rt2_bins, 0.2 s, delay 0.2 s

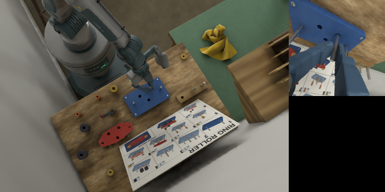R 469 157 72, 47 8 -88, -17 99 0, 10. Camera 633 26 1033, -15 9 -98, 52 85 0

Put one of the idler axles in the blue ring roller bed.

0 129 128 125 128 128 128 255
